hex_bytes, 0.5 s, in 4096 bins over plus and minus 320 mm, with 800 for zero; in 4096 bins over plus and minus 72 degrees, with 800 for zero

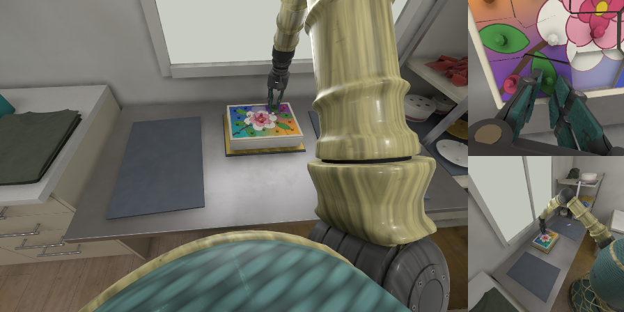R 188 550 787, 0 100 0, -94 0 35, 22. Base. Head -32 50. Camera 1430, 0 77 64, 100 0 0

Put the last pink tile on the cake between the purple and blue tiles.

7F868F6EA7FD7F9840B0E800800800800800
